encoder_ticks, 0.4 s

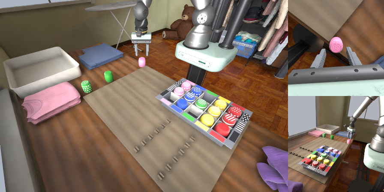R joints 67 25 39 134 -31 30 -47, 345 -186 89, 0 0 -100, 70 -71 0, 55. Torso joints 503. Camera 862 387 450, -49 -53 -69, -73 69 -1
2806,2329,2497,3571,1693,2395,1515,55,503

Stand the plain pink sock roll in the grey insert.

2754,2368,2439,3574,1638,2352,1564,55,503
